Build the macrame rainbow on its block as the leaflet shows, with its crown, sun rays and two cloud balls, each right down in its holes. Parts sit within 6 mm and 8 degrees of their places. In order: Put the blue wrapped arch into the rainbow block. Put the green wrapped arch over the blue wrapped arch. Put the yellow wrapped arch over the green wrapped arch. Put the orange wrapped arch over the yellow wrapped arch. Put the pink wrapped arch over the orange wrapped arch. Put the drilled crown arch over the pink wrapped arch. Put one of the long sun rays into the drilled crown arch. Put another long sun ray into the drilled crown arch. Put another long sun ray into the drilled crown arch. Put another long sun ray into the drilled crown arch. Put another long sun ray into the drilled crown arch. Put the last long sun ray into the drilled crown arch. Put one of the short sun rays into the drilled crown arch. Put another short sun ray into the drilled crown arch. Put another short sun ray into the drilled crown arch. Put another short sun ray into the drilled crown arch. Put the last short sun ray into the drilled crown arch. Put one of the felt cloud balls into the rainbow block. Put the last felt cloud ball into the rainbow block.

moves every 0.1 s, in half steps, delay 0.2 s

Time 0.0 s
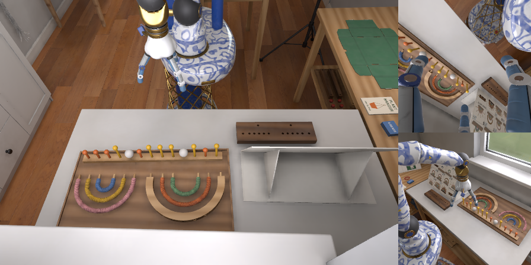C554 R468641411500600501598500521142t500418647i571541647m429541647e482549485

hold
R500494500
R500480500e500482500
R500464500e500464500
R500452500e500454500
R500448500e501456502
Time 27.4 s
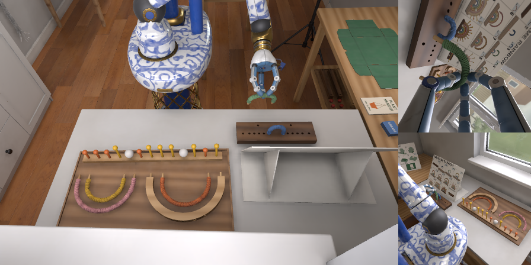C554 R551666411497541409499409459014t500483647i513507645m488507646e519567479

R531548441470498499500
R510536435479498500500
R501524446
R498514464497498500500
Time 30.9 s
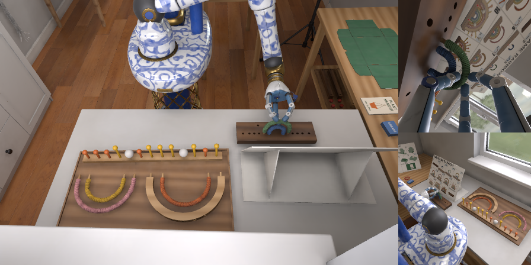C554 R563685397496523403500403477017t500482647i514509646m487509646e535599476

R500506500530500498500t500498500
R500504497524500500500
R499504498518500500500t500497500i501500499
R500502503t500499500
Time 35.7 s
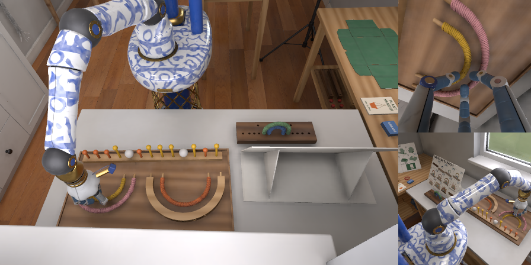C554 R410699333500600503500503400022t500481647i517509647m484509646e424591397

Rt500498500i501501500m498501501
R500504500
R503508500i501501500
R503510500m499501500
R501510502
R500510500
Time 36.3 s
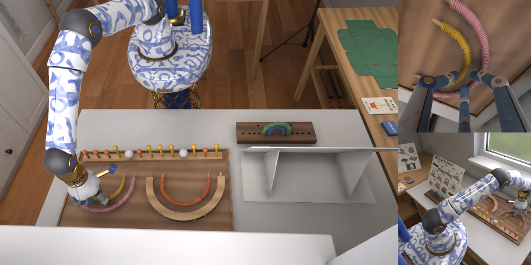C554 R410700333500600503500503400025t500479647i517510647m483510647e424591397

R500510500
R500510500
R500510500
R500510500
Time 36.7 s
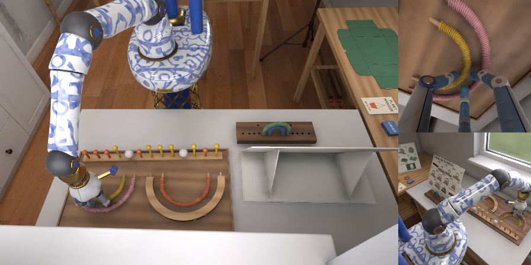C554 R410702333500600503500503400025t500479647i518510647m482510647e424592397

R500510500
R500510500
R500510500
R501510502
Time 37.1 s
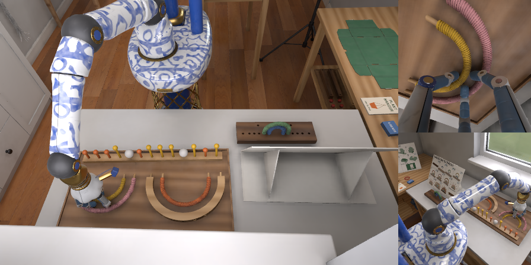C554 R410704333500600503500503400025t500479647i518510647m482510647e424594396

R500500500
R498498501
Ri501500500
hold
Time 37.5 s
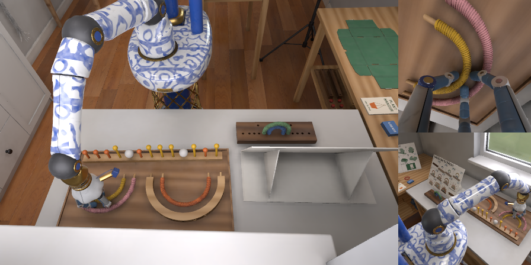C554 R410705333500600503500503400025t500479647i517510646m482510647e424595396

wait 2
R501500502t500504500i497498500m503498500
Rt500505500i496498500m504498500
Rt500505500i496498500m505497500
Rt500501500i495497500m505497500
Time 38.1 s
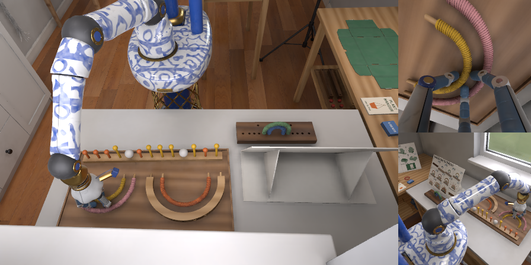C554 R410705333500600503500503400023t500481647i517510647m483510647e424594396

Rt500503498i497498498m503498498
Rt500507496i492495495m508495495
Rt500512495i489493493m511493493
Rt500511495i489493494m511493494
